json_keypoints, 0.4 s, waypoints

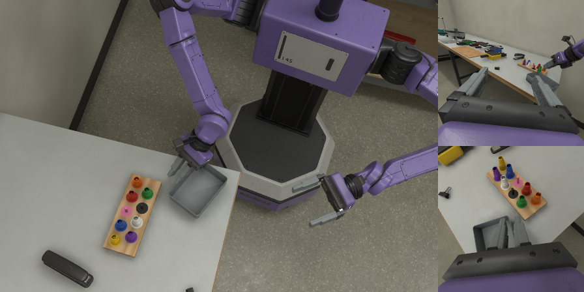R 573 -235 101, 58 -28 -76, -42 -91 1, 18. L 549 125 176, 68 -73 -7, -73 -68 -5, 94. Camera 1102 -16 1530, -42 -9 -90, -35 93 7
{"right": {"points": [502.9, -201.2, 192.9, 580.8, -217.9, 101.2, 564.9, -252.1, 101.6]}, "left": {"points": [468.0, 212.5, 184.7, 507.6, 86.2, 173.6, 591.3, 163.3, 179.1]}}

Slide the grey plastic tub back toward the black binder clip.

{"right": {"points": [480.0, -202.5, 180.5, 551.3, -203.7, 82.1, 540.8, -239.9, 82.2]}, "left": {"points": [468.9, 213.1, 184.1, 508.5, 86.8, 173.0, 592.2, 164.0, 178.3]}}
